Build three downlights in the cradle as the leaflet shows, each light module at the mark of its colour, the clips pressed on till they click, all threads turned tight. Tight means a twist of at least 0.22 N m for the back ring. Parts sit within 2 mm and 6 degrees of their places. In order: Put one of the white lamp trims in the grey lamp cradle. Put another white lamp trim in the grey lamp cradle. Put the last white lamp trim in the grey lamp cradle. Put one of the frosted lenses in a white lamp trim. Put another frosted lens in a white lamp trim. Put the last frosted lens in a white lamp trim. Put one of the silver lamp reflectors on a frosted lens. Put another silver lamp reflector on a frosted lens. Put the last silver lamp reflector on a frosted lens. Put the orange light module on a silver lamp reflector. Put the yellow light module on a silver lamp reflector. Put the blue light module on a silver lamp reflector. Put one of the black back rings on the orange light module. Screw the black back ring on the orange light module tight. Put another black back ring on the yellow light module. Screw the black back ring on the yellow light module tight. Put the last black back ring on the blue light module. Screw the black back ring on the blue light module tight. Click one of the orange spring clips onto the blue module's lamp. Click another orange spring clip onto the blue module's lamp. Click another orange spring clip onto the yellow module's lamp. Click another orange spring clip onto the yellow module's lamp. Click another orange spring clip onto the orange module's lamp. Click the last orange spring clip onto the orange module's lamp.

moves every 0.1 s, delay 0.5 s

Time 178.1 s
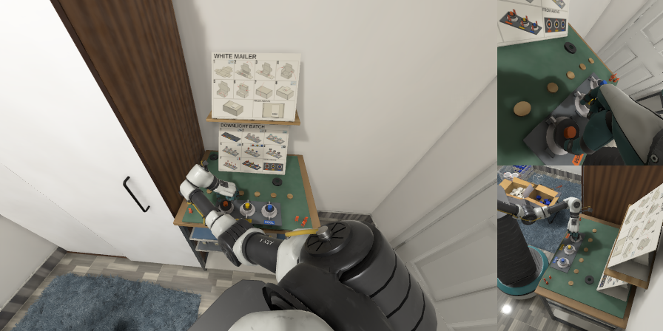C542 R478669377499600500596501526051t515502624i515592626m506543574r490540566l479539559e496623302 E457542

R530498518500478500500
R530498519500478500500
R531498519501479500500
R530498519501479500500
R530498518501479500500
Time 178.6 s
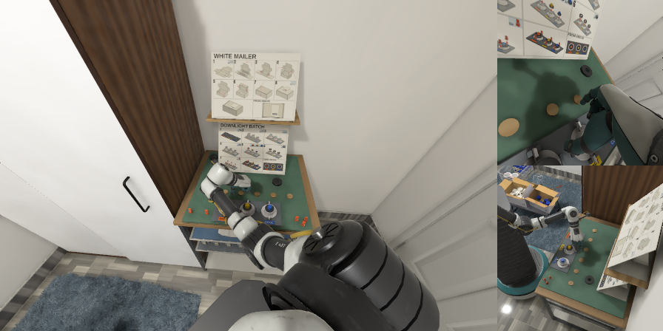C542 R494668387500600500580500560051t515502624i515592626m506543574r490540566l479539559e513629302 E457542

R531498519500479500500
R530498519500479500500
R530498519500479500500
R531498519501479500500
R531498519501479500500
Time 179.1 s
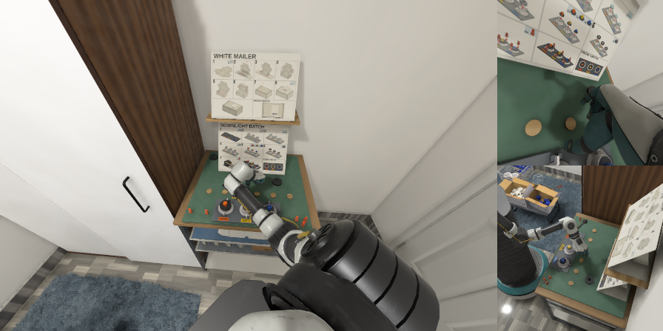C542 R509668397500600500553500585051t515502624i515592626m506543574r490540566l479539559e533629305 E457542

R530499519500479500500
R530500519500479500500
R530502518500479500500
R530503518500479500500
R526505516500481501500
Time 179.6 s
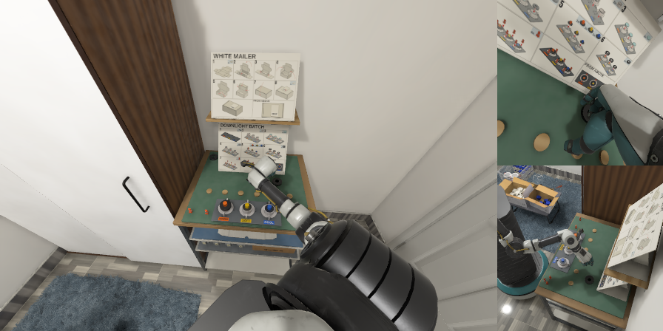C542 R524668407500600500519500598051t515502624i515592626m506543574r490540566l479539559e554622309 E457542

R519505512501486501500
R510505506501491500500
R503503501
hold
hold
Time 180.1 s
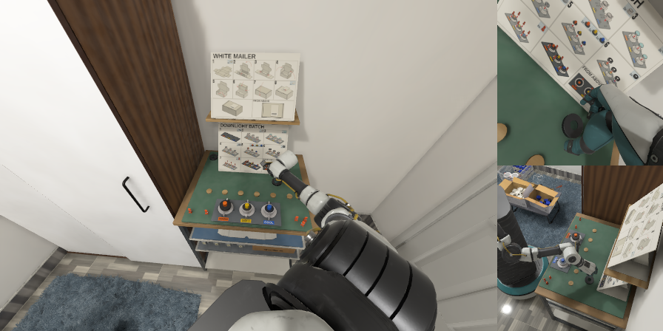C542 R538670417500600499484501599051t515502624i515592626m506543574r490540566l479539559e563611315 E457542

hold
hold
R500506498t500501500
R500513498t500506500i500496500m500500499
R500520497t500504500m501500500
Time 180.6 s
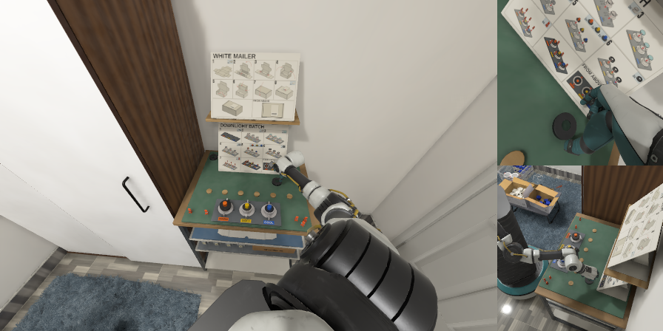C542 R541672419500600500476500597051t515502624i515592626m506543574r490540566l479539559e563610317 E457542

R500521498t500506500i500495500
R500519498t500501500i500501500m500500501
R500514499t500499500i500501500
R500507498i500501500
R500503498i500499500
hold
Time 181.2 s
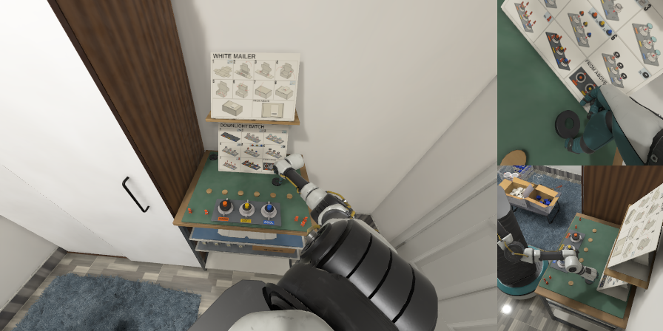C542 R541679418500600500476500597045t515506624i515588626m506543574r490540566l479539559e558613317 E457542

hold
hold
hold
hold
hold
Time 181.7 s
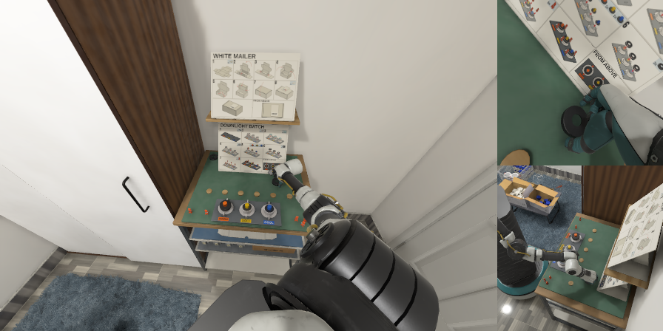C542 R542685418500600500476500597045t515506624i515588626m506544575r490540566l479539559e555614317 E457542

R499497498
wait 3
Rt500504500i500496500
hold
Rt500504500i500496500
Rt500504500i500496500
Rt500504500i500496500
Rt500504500i500496500
